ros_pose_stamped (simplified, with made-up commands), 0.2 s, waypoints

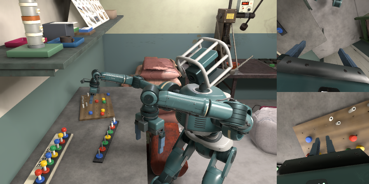R 287 -720 85, 21 -16 -96, -60 -80 1, 21. L 492 43 232, 0 0 -100, 0 100 0, 110. Base. Camera 1004 509 752, -64 -66 -40, -72 70 0
right_pose: {position: {x: 0.2873, y: -0.7195, z: 0.0851}, orientation: {x: 0.941, y: -0.312, z: 0.125, w: 0.045}}
right_gripper: {position: 0.0207}
left_pose: {position: {x: 0.4923, y: 0.0426, z: 0.2322}, orientation: {x: 0.000, y: 1.000, z: 0.000, w: 0.000}}
left_gripper: {position: 0.1100}
base: {forward: 0.0000, left: 0.0000, turn_left: 0.000}

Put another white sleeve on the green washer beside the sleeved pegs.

right_pose: {position: {x: 0.2823, y: -0.7656, z: 0.0810}, orientation: {x: 0.952, y: -0.266, z: 0.148, w: 0.044}}
left_pose: {position: {x: 0.4924, y: 0.0429, z: 0.2320}, orientation: {x: 0.000, y: 1.000, z: 0.000, w: 0.000}}
